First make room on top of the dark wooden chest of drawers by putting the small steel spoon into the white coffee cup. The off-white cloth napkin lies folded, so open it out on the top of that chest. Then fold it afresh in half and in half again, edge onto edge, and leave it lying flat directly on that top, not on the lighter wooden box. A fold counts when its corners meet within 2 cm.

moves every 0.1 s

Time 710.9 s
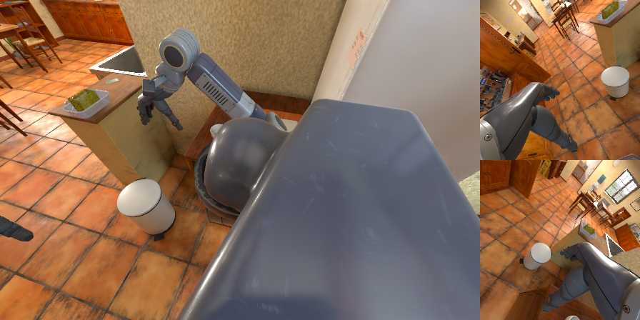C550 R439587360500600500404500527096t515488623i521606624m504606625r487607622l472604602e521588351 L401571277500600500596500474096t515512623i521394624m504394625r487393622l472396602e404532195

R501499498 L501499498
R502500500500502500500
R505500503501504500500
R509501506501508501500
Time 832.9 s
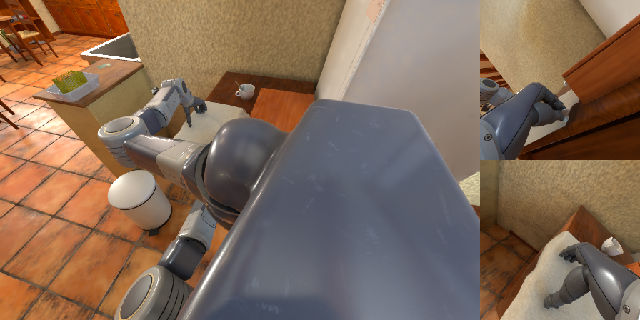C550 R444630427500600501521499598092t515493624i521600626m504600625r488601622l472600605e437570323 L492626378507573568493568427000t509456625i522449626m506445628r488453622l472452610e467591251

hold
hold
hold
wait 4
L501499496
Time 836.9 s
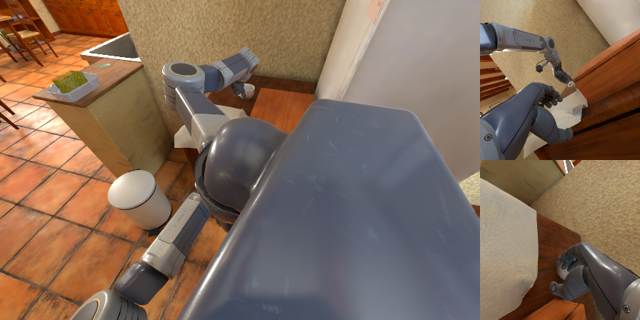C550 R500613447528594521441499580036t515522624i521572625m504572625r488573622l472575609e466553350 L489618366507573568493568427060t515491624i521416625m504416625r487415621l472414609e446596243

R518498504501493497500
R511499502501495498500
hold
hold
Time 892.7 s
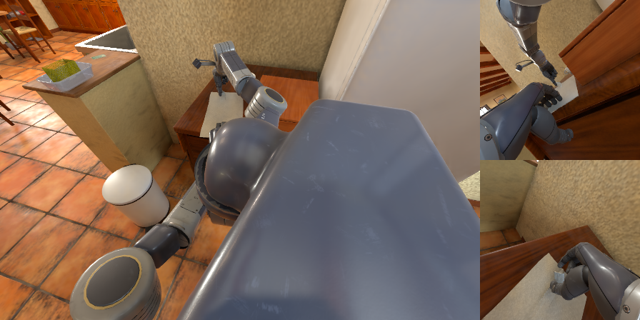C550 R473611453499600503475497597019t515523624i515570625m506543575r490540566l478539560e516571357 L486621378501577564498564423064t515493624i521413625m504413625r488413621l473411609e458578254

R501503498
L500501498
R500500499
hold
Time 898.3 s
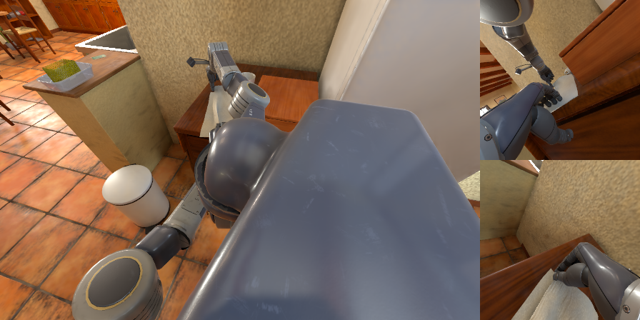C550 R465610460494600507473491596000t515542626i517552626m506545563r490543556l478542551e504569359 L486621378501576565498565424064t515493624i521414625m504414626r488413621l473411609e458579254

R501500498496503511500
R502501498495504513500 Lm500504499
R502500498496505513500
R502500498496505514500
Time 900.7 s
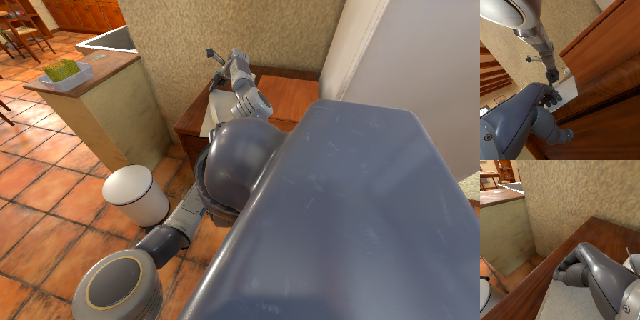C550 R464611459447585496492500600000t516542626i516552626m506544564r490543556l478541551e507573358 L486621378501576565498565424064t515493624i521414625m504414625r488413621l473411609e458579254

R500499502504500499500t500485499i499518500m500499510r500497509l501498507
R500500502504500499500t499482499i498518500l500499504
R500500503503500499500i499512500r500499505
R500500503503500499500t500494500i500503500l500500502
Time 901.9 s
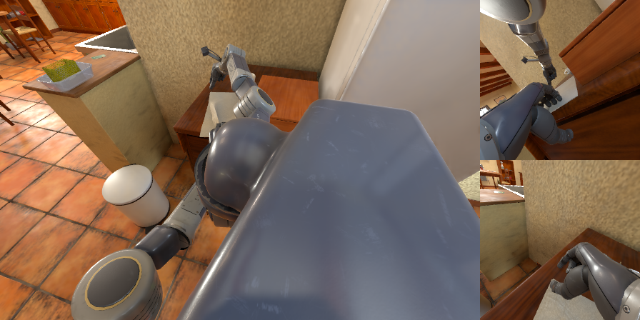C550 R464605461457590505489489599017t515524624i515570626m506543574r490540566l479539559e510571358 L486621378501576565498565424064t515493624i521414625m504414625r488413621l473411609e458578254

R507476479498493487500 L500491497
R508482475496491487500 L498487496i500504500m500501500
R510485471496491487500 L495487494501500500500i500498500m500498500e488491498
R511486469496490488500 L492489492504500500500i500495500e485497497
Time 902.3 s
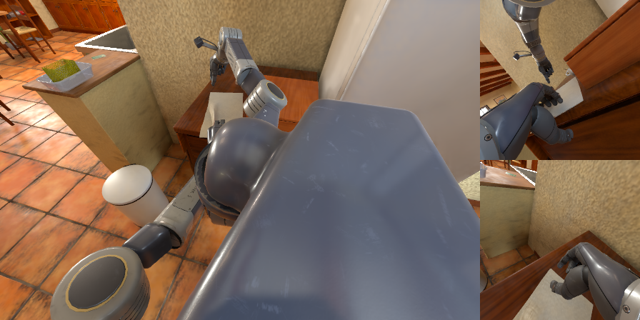C550 R468597451476597498477497597017t515524624i515570626m506543574r490540566l479539559e517567357 L485617377501576565498565424060t515493624i521419625m504416626r488413621l473411609e453575254

R511489468495490488500 L490492491505500499500i500495500
R511492466496490488500 L489495491506499499500i500496500
R512495462497489489500 L488497491506499500500i500498500
R513499458497488490500 L489497491506500500500
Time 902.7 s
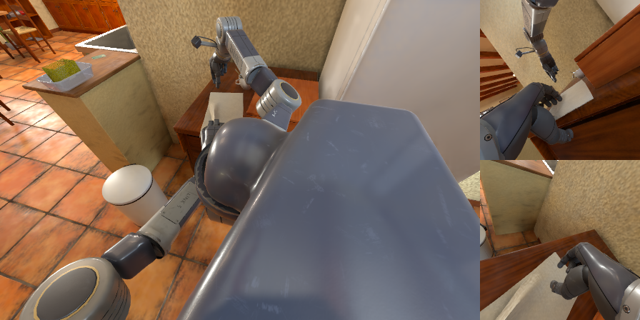C550 R473594439493599491464506593017t515524624i515570626m506543574r490540566l479539559e525567355 L481615374501571570499570429064t515493624i521414625m504414626r488413621l473411609e446578250

R514503456497487490500e524503491 L489499490506500500500
R514506456497487490500e524504489 L489501489506499500500
R513506456497487491500e522506488 L488502488506499500500
R512506458497487491500e519504489 L489503489506499500500
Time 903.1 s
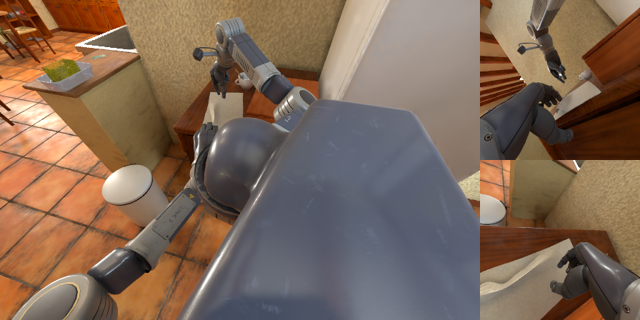C550 R480596418512598487447517583017t515524624i515570626m506543574r490540566l479539559e537569349 L474615370500564577500577436064t515493624i521414625m504414625r488413621l473411609e439583246

R510505463497489492500 L491503490505499500500
R508504471498492494500 L494502492504500500500
R505503481498494497500 L495500495503500500500
R503501489499497498500 L498500496
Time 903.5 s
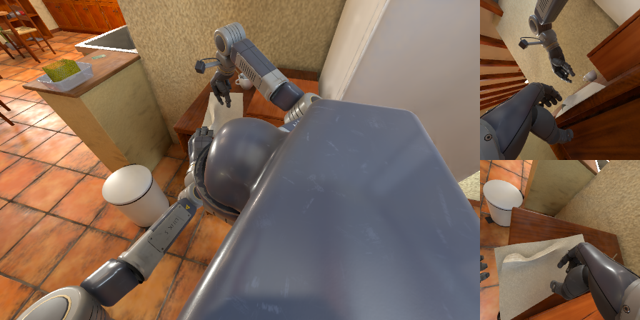C550 R484598405523596487439525575017t515524624i515570626m506543574r490540566l479539559e542570346 L471616367500559581500581441064t515493624i521414625m504414626r488413621l473411609e436587243

R502500495 L500500498
hold
hold
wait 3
R500498499
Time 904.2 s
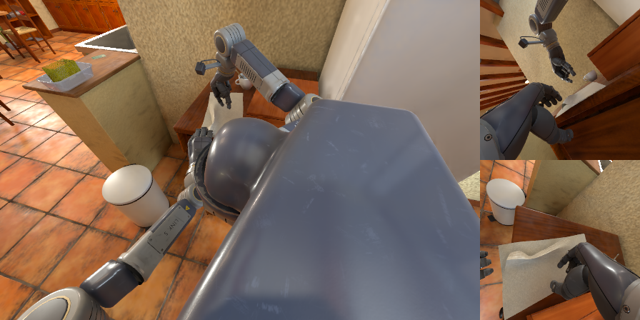C550 R484598404524596487439526575017t515524624i515570626m506543574r490540566l479539559e543570345 L471616367500559581500581441064t515493624i521414625m504414626r488413621l473411609e436587243

hold
R501499499
hold
hold
R500500503 L500498499501500500500t500493500i500507500m500507500r500507500l500505500
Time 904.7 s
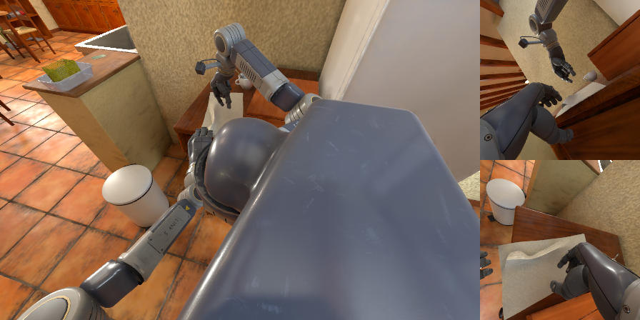C550 R484598405524596487439526575017t515524624i515570626m506543574r490540566l479539559e543570345 L471616367500559581500581441064t515493624i521414625m504414626r488413621l473411609e436587243

R499501508500501501500 L500496501t500488500i500512500m500512500r500512500l500510500
R498503514500502502500 L499494503502500500500t500488500i500512500m500512500r500512500l500510500
R497505520501503502500 L498491505503500500500t500489500i500511500r500511500l500510499
R497506524501504502500 L498490506503499500500t500497500i500505500m500506500r500505500l500503500
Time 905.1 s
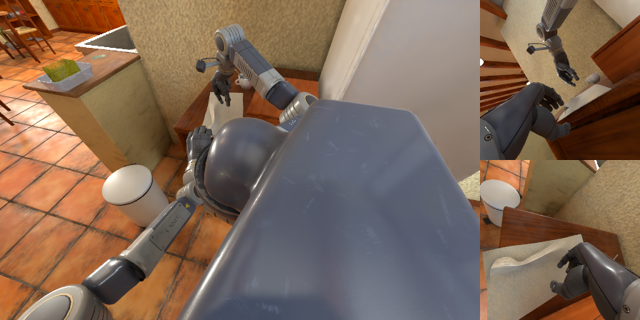C550 R483600412522597486441524577017t515524624i515570626m506543574r490540566l479539559e539571347 L470613369500556583501583444036t515479624i521429625m504427626r488428621l473425609e437586244

R496506525501504503500 L499490507503499500500t500498500i500504500r500504500l500504500
R496507524501503503500 L499492509t500501500i500501500m500501500l500503500
R497509521502503502500e487500507 L500494510t500493499i500505499m500502499
R497513516e490501505 L500495509t500497500i500501500m500501500
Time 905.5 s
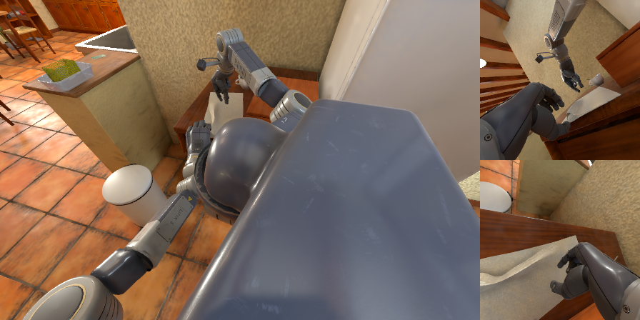C550 R481604423518597487444521580017t515524624i515570626m506543574r490540566l479539559e533571351 L469610374499554584501584446029t515476624i521433625m504431625r488430621l473428609e441585246

R497516510e492504503 L501497508t500493498i500504499m500503499
R498516505 L501498507t500501500i500498500m500499500
R499514503 L501498505m500499500
R500511501 L501498503i500497501
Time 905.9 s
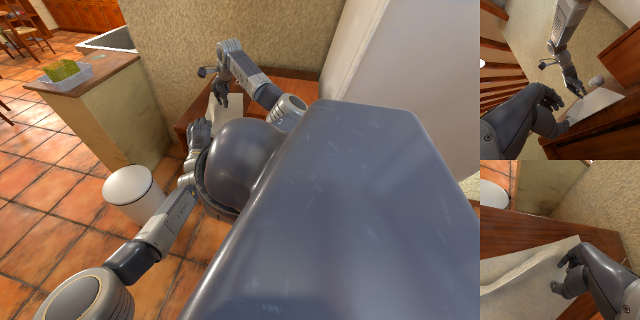C550 R480612426518598487444521580017t515524624i515570626m506543574r490540566l479539559e531573351 L469610378499555584501584445029t515475624i521432625m504431625r488430621l473428609e446583249

R500509499 L501498503
R500505499
R500503499 L501499500
hold
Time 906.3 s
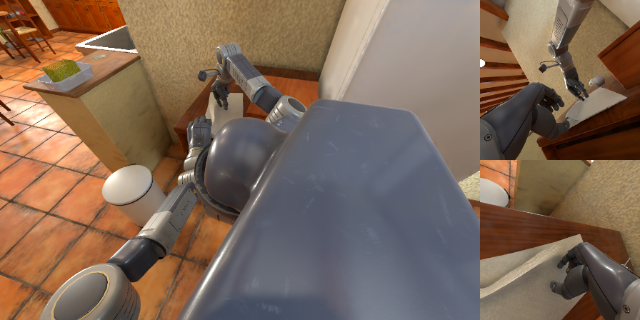C550 R479614426518598487444520580017t515524624i515568625m506543574r490540566l479539559e531575351 L469610379499554584501584446030t515475624i521431626m504431625r488430621l473428609e448583250

hold
Ri500501500
hold
Ri500502500 L501498498
R501500498e499500501 Le499501501
Re499503502 Le497504501
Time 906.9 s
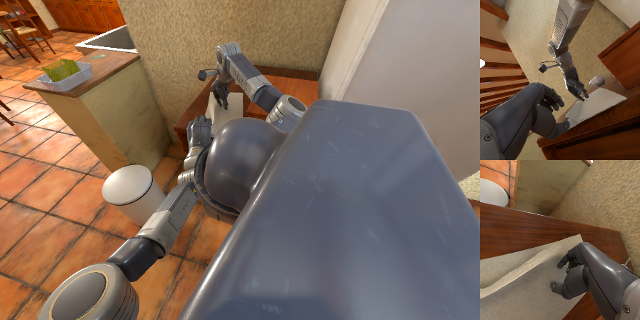C550 R479613426518598488444520580017t515524624i515568625m506543574r490540566l479539559e531574351 L469608379499554584501584446030t515475624i521431626m504431625r488430621l473428609e448582250

Ri499502501e498506502 Le496507500
Ri499502501e497507503 Le495509500
R501500498499500500500e497507503 Le495511500
Ri500503501e497508503 Le496511500
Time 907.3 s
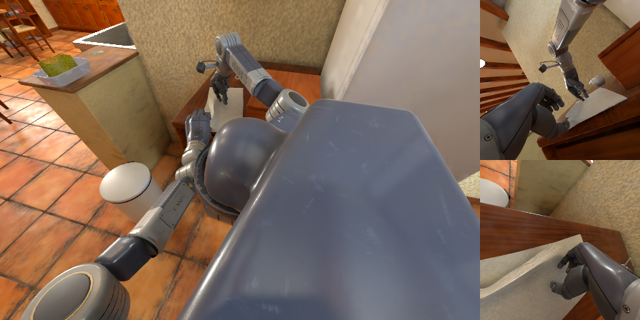C550 R479606426517598487444520580017t515524624i515568625m506543574r490540566l479539559e530570352 L469602379499554584501584446030t515475624i521431626m504431625r488430621l473428609e445579250

Re497507502 L500499499e497509500
R501501499e498505502 Le498506501
Ri500503500
L501499498
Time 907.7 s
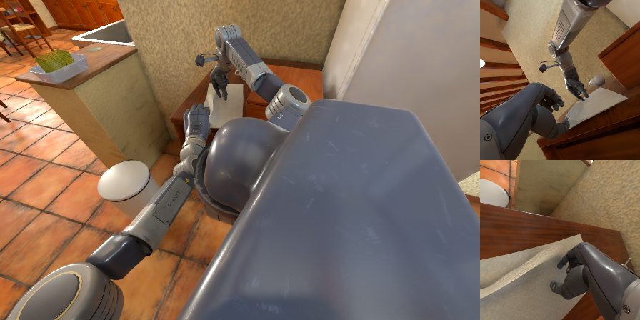C550 R479602426517598487444521580017t515524624i515568625m506543574r490540566l479539559e530568353 L469598379499554584501584446030t515475624i521431626m504431625r488430621l473428609e443578250

R501501498i499504500
R501501498
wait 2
L501500500
Ri500504501 L501500501498500500500
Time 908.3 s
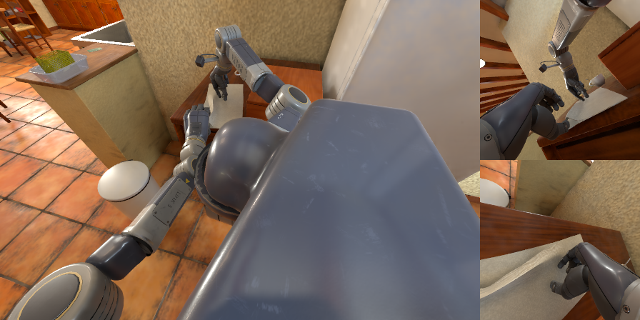C550 R479602426517598487444521580017t515524624i515569625m506543574r490540566l479539559e530568353 L469598379499554584501584446030t515475624i521431626m504431625r488430621l473428609e443578250

L501500503496501501500
L501499505494501501500
L501501507492501500500
L501500508491501500500
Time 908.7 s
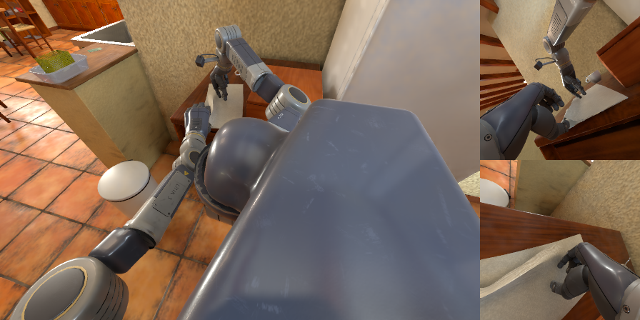C550 R479602426517598487444521580017t515524624i515569625m506543574r490540566l479539559e530568353 L469599382500562579500579438030t515476624i521431626m504431625r488430621l473428609e446575252

L501498508494501500500
Ri499504501 L502497507497501500500
L501499506499500500500
L500498505
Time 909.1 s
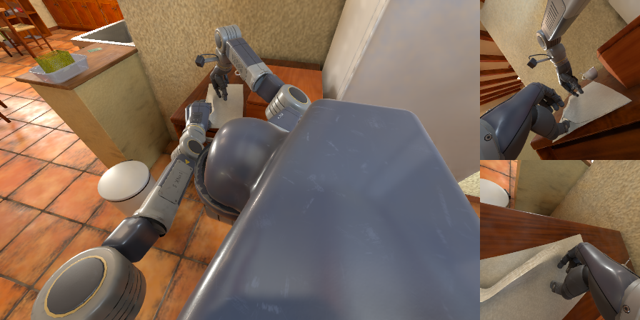C550 R479602426517598487444521580017t515524624i515569626m506543574r490540566l479539559e530568353 L469599386501566575499575434030t515476624i521431626m504431625r488430621l473428609e453574254

L498500503501499500500
Re499502500 L495499501503499500500e508499502
L493498499503499500500e505496501
L495496498503500500500
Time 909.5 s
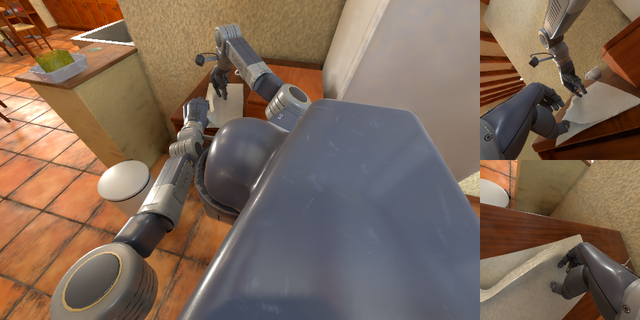C550 R479602426517598487444521580017t515524624i515570626m506543574r490540566l479539559e530568353 L467598387500564577500577436030t515476624i521431626m504431625r488430621l473428609e456573255

L496501497502500500500
L497498497
Ri500503500
hold
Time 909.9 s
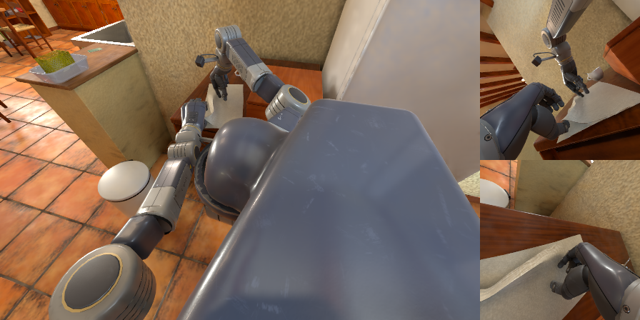C550 R479602426517598487444520580017t515524624i515570626m506543574r490540566l479539559e530568353 L466598387500563578500578437030t515476624i521431626m504431625r488430621l473428609e456574255

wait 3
Ri500502500
Lt500496500i500506500m500505500r500504500l500505500
L501500497
L501501496i500506500m500505500r500504500l500505500
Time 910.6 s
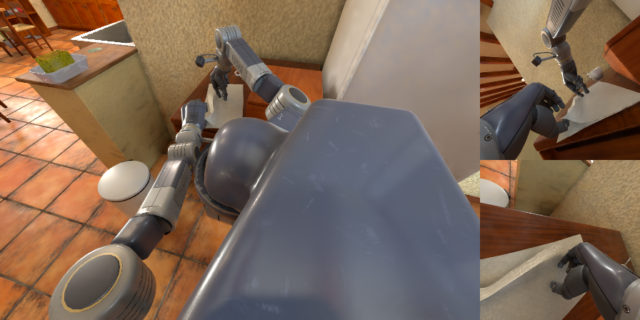C550 R479602426517598487444521580018t515524624i515570625m506543574r490540566l479539559e530568353 L466599387500563578500578437022t515472624i521436626m504435625r488434621l473432609e456574255

L500501496501499500500t500497500i500506499m500505500r500504500l500505500
Ri500501501 L500501496t500497500i500506500m500505500r500504500l500505500
L502501496500500500500t500497500i500505500m500505500r500504500l500505500
L502501496t500497500i500505500m500505500r500504500l500505500
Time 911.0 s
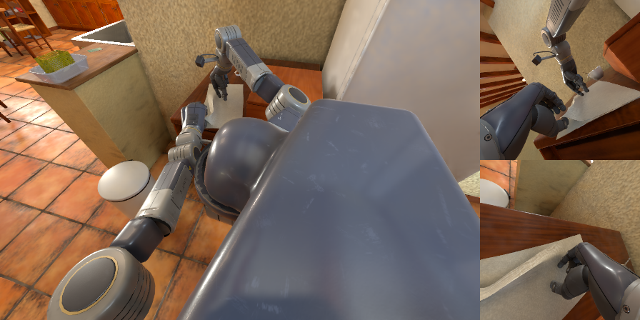C550 R479602426517598487444520580017t515524624i515570626m506543574r490540566l479539559e530568353 L465600387499563578500578437013t515469624i521442626m504441625r488438621l473438609e454575254

L501501495t500497500i500506500m500505500r500504500l500505500
L501501495t499496500i500505500m500505500r500505500l500505500
L501501496t499496500i500506500m500505500r500505500l500505500
Ri500501500 L501501496t500496500i500506499m500505500r500505500l500505500
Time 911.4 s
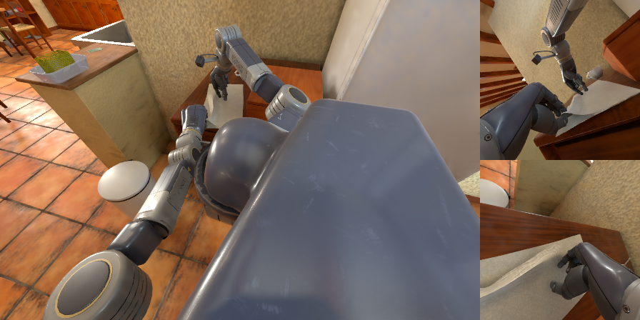C550 R479602426517598487444520580017t515524624i515570626m506543574r490540566l479539559e530568353 L465601386499563578500578437003t515465624i521448626m504447625r488444622l472445609e453577254

L501501496t500496500i500506498m500505500r500505500l500505500
L501501496t500496500m500505500r500505500l500505500
L501500497t500494500m500505500r500505500l500504500
Lt500493499r500505500
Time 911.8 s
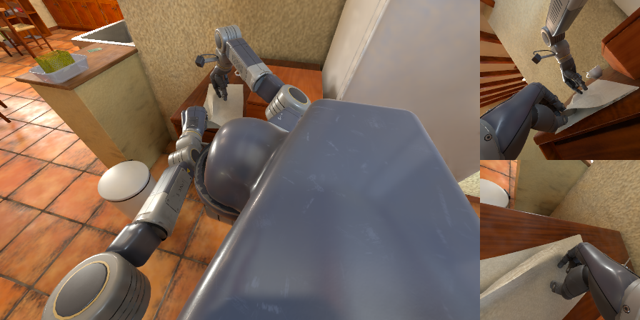C550 R479602426517598487444520580017t515524624i515570625m506543574r490540566l479539559e530568353 L465601385499563578501578437000t515464625i521450625m504451627r488450622l472450609e452577253

Lt500491497m500503498
Ri499500500 Lt501482494i499509497m501505497
Lt502476490i498513495m501507496
hold
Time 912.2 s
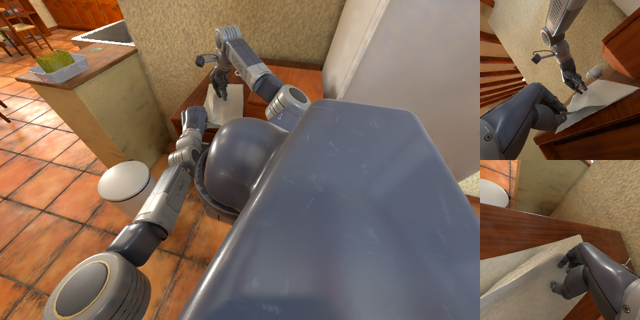C550 R479602426517598487444520580017t515524624i514570625m506543574r490540566l479539559e530568353 L465601385499563578500578437000t515460624i521449626m504456624r488453622l472451609e452577253

Li498514494
hold
Ri501500500
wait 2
L500499496502500500500
L499499494504500500500
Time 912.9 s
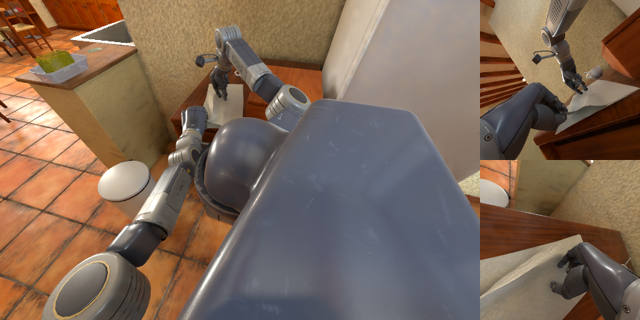C550 R479602426517598487444520580017t515524624i515569625m506543574r490540566l479539559e530568353 L465601385499562579500579438000t515459624i523449626m504456624r488453622l472451609e452577253

L498499492508500500500
L496499490511500500500
L497501489513500500500
L497502489514500500500
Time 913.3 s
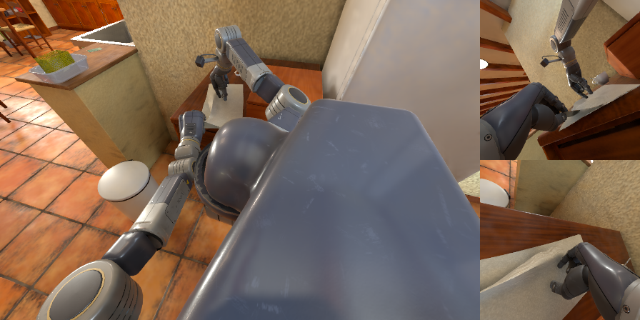C550 R479602426517598487444521580017t515524624i515569625m506543574r490540566l479539559e530568353 L464601382499549587501587451000t515459624i523449626m504456624r488453622l472451609e449581251

L499503490512500500500
Ri499500501 L499502491509500500500
L500500494505500500500
hold
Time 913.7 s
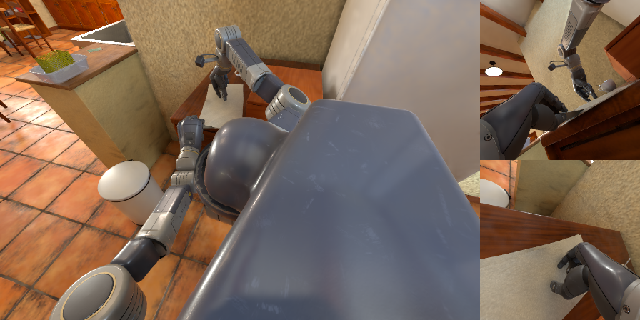C550 R479602426517598487444520580017t515524624i515568626m506543574r490540566l479539559e530568353 L463602380499537593501593463000t515459624i523449626m505457624r488453622l472451609e450585250

Ri500501500 L501499498
hold
Ri500502500
hold
Lt502481492m500502499
L501498498t501488495i498507497m500496500r499495500l499496500
L501497498t500502499i499495500m499486502r499487501l499490501
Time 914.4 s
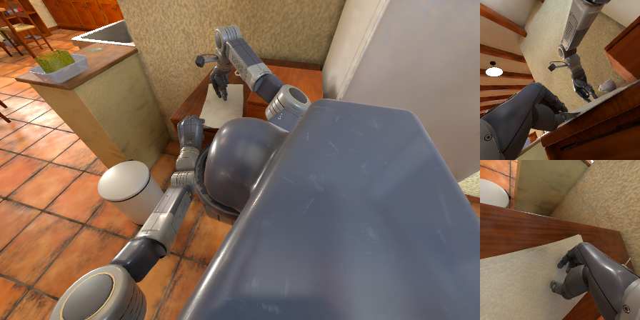C550 R479602426517598487444520580017t515524624i515569625m506543574r490540566l479539559e530568353 L463601380499537593501593463000t515458623i523448626m504455624r487450622l472449609e449585250

L500497498t500512501i498490499m499483502r500484500l500485500
Ri500502500 L500497498t500515501i499486499m500485501r501490500l500488500
L501497498t500515501i498488498m500485500r501492500l501494499
L501497498t500505500i499494500m500492500r500496500l501495500
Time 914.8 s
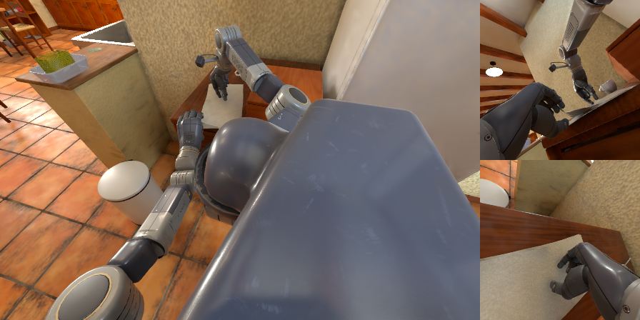C550 R479602426517598487444521580017t515524624i515569625m506543574r490540566l479539559e530568353 L463600380499537593501593463024t515473624i521433625m504435625r488436622l472436609e448584250

Ri499502500 L501498496499500501500i500500501m500497500
L500499493498500501500t500496500i501498501m500499501r500502500l500499500
L499499488495500500500t501490498i500501499m500502500l500502500e480508488
L498498484492499500500t500499500i500502499m500501500r500499500l500499500e475511483
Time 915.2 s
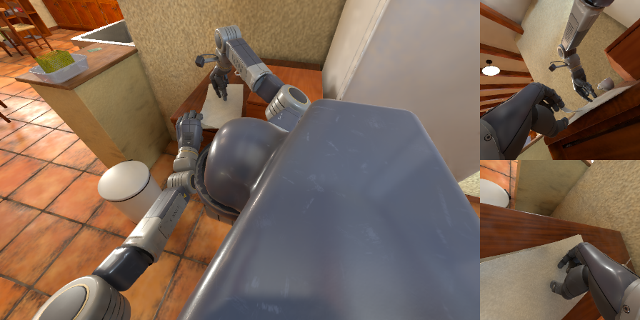C550 R479602426517598487444521580017t515524624i515569625m506543574r490540566l479539559e530568353 L462600376498542591500591458019t515467623i521433625m504434625r488436622l472434609e443586247

Ri500503501 L492496481489499500500t500502501i500502500m500501500
L488495481488499500500
L484492483489498500500
L482492487489497500500t500501500
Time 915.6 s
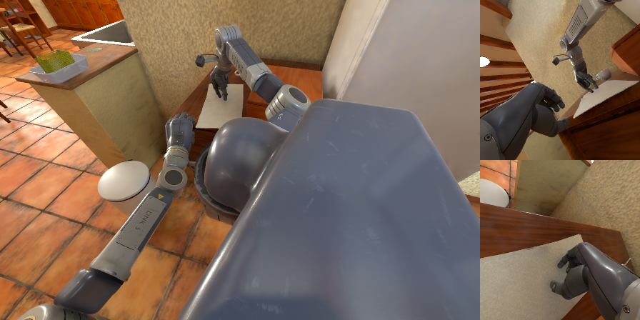C550 R479602426517598487444521580017t515524624i515569625m506543574r490540566l479539559e530568353 L456598369496557582503582443022t515471625i521434625m504435625r488434622l473432609e432589239

L479493489489497500500
L479496490490497496500e480464497
L480497491492496490500
L482497492495496486500
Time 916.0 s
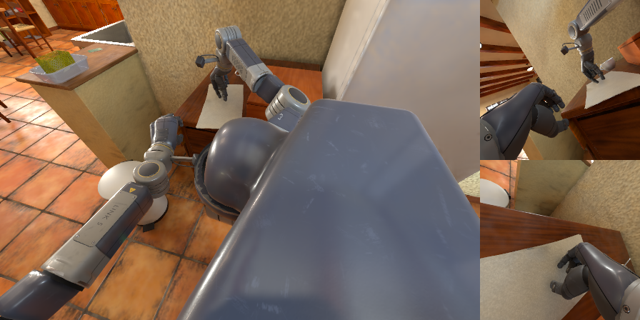C550 R479602426517598487444521580017t515524624i515569625m506543574r490540566l479539559e530569353 L447597365499567574513573433022t515472625i521434625m504435625r488434622l473432609e423576237

L484497493497496483500
L485497493497496482500
L486497494497496483500
L486497494498496483500
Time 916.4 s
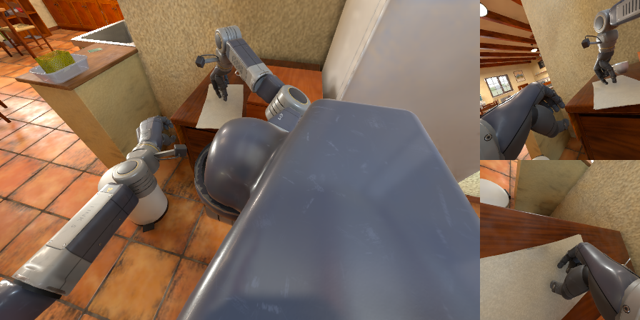C550 R479602426517598487444521580017t515524624i515569625m506543574r490540566l479539559e530569353 L441596362512569571535564432022t515472625i521434625m504435625r488434622l473432609e419574234

L486498494498496483500e493492494
Ri499503500 L485498493497496483500
L486497493497496483500
L486497494498496483500
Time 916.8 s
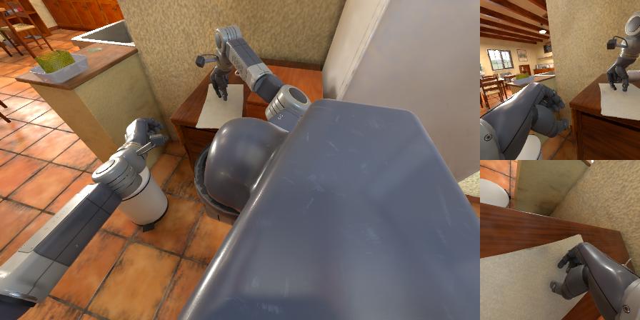C550 R479602426517598487444521580017t515524624i515569625m506543574r490540566l479539559e530568353 L435595359526566570555549433022t515472625i521434625m504435625r488434622l473432609e415570231

L486498494498496483500
L485498493498496483500
L486498493498496483500
Ri499503501 L486499493497496483500e496482498
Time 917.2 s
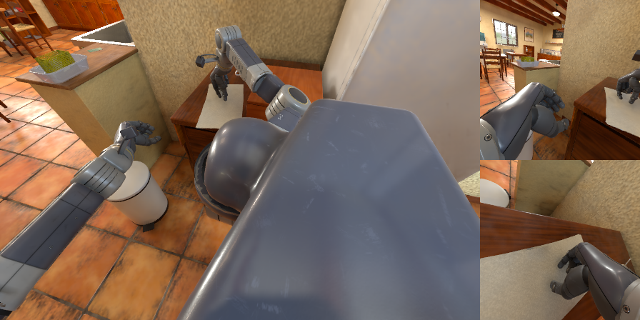C550 R479602426517598487444521580017t515524624i515569625m506543574r490540566l479539559e530569353 L429595357539560570570531435022t515472625i521434625m504435625r488434622l473432609e413567228

L486499493497496483500e496478497
L487498494498497484500
L489499494498497486500
L492498495498497490500
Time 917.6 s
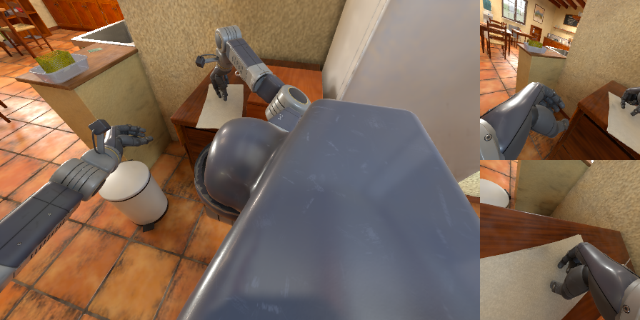C550 R479602426517598487444521580017t515524624i515569625m506543574r490540566l479539559e530569353 L424594355548552570578512438022t515472625i521434625m504435625r488434622l473432609e411559226

Ri500502501 L495499496499498493500
hold
L500499499500500499500
Ri500503500
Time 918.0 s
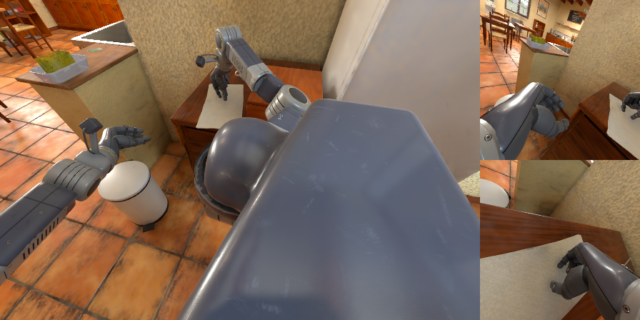C550 R479602426517598487444520580017t515524624i515569626m506543574r490540566l479539559e530569353 L422594355550550571579507439022t515472625i521434625m504435625r488434622l473432609e411556226

hold
hold
L502500498
hold
R501497498e498498501 L501496498e501495501
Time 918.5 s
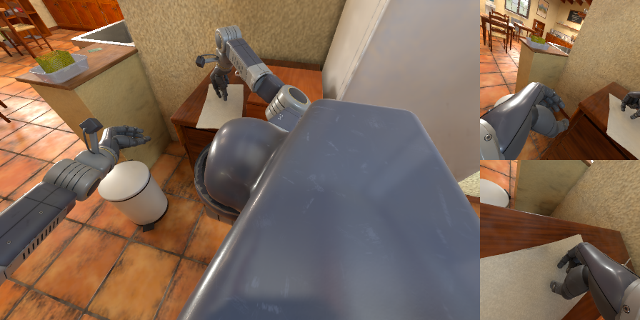C550 R479602426517598487444521580017t515524624i515569625m506543574r490540566l479539559e530569353 L422594355550550570579507439022t515472625i521434625m504435625r488434622l473432609e411556226

R501491499e498491501 L501489499e501488502
R501483499i500501500e498484501 L501483499e501482502
R501477498i500498500e498479501 L502478498e501478501
R501472497e498477501 L502473497e501475501
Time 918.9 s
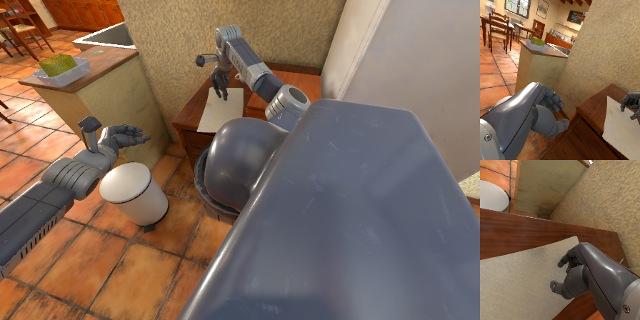C550 R480602426518598487444521580018t515524624i515571626m506543574r490540566l479539559e530568353 L423593354550550570579507439022t515472625i521434625m504435625r488434622l473432609e411555226

R501474498e498477501 L501475498e501476501
R501477499e498478501 L501478498e501478502
R501479499e498479501 L501479498e501479502
R500479499e498479501 L501479498e501479502
